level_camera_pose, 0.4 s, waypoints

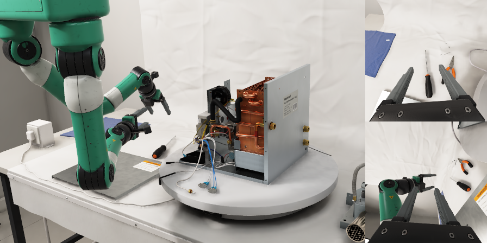R -170 457 1522, 34 0 94, 0 100 0, 44. L -129 506 1749, 22 77 60, 94 0 -34, 68. Base. Camera 689, -2 30 95, 100 6 0
R458614630534500594500600500044 L468627687522577560594500466068 B500500500

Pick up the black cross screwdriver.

L468635687522577560594500466065
